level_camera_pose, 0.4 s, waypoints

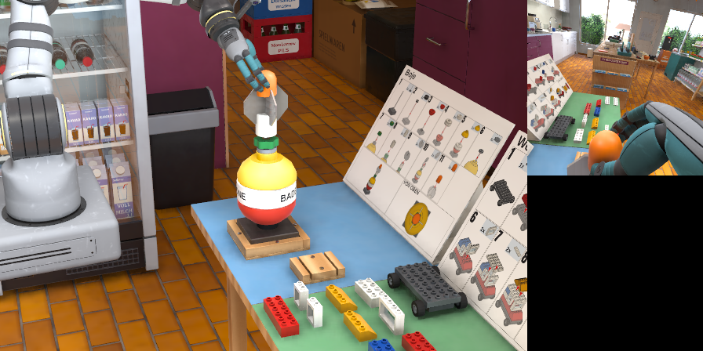R -7 469 1532, 57 82 -3, -5 -1 -100, 33, tips 13 13 105, 18 59 105, 3 58 105. Base. Camera 805, -1 40 92, 100 1 0
R498617633557582497495499400033t500500500i500500500m500500500 B500500500

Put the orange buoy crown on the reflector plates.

R498617633557582497495499400041t500496500i500505500m500503500
